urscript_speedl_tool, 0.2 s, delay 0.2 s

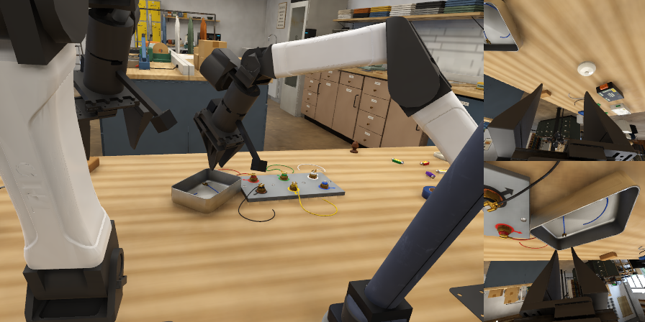R -37 271 693, -41 82 41, -70 1 -71, 25. L -199 181 509, -29 91 31, -69 3 -73, 75. Camera 338, 2 35 94, 100 -6 0

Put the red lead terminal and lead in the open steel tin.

speedl(in_tool([0.062, -0.083, -0.037, -0.39, 0.09, -0.56]), a=5) # right
rq_move(171) # right
speedl(in_tool([0.000, 0.000, 0.000, 0.00, 0.00, 0.00]), a=5) # left
rq_move(0) # left
